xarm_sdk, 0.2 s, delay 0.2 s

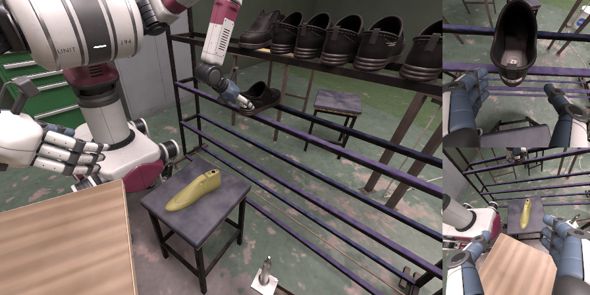R 559 -181 880, -24 75 -62, 97 17 -16, 90, tips 0 -55 145, 23 53 147, 0 53 147, -23 53 147. L 460 424 744, 2 73 -68, 100 -3 0, 99, tips 0 59 145, 23 -57 147, 0 -58 147, -23 -57 147. Camera 1006 -220 1120, -58 56 -59, 70 72 -1
right.set_servo_cartesian([559.1, -181.0, 879.6, -165.2, -50.1, 88.7])
right.set_gripper_position(606)
right.move_thumb(0.0, -55.0, 145.4)
right.move_index(23.0, 53.1, 146.7)
right.move_middle(0.0, 52.7, 146.6)
right.move_ring(-23.0, 53.0, 146.8)
left.set_servo_cartesian([459.6, 424.4, 744.2, -180.0, -47.3, 88.3])
left.set_gripper_position(666)
left.move_thumb(0.0, 58.9, 144.7)
left.move_index(23.0, -56.9, 147.1)
left.move_middle(0.0, -57.6, 147.0)
left.move_ring(-23.0, -57.1, 146.5)

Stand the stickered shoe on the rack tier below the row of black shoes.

right.set_servo_cartesian([559.2, -181.3, 879.4, -165.2, -50.1, 88.7])
right.set_gripper_position(614)
right.move_thumb(0.0, -55.3, 145.4)
right.move_index(23.0, 53.5, 146.5)
right.move_middle(0.0, 53.0, 146.6)
right.move_ring(-23.0, 52.7, 146.8)
left.set_servo_cartesian([473.2, 344.8, 757.1, -179.8, -47.3, 88.3])
left.set_gripper_position(665)
left.move_thumb(0.0, 59.5, 144.8)
left.move_index(23.0, -56.5, 147.1)
left.move_middle(0.0, -57.2, 147.0)
left.move_ring(-23.0, -56.8, 146.5)
